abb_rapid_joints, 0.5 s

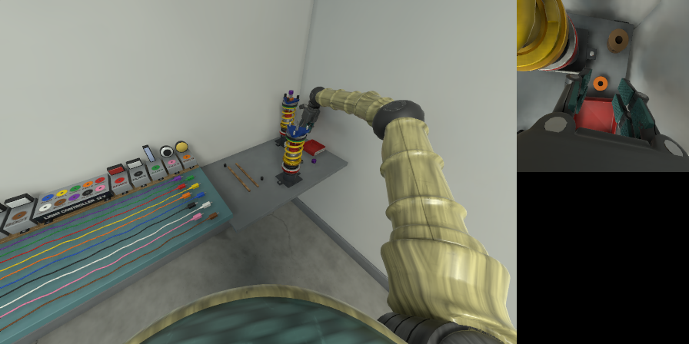R joints 104 34 51 44 123 64 -13, 1041 -485 815, 25 5 -97, 25 -97 1, 48. Torso joints 487. Base. Camera 133 -17 1342, 73 -14 -67, -19 -98 0
MoveAbsJ [104.0,34.1,51.2,44.3,123.2,63.6,-12.6], vmax, fine, tool0;
g_MoveTo 47.6;
Set_torso [486.8];
Set_base [0.0,0.0,0.0];

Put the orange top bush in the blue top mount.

MoveAbsJ [103.2,34.2,51.3,44.6,122.9,62.2,-12.3], vmax, fine, tool0;
Set_base [0.1,0.0,0.0];
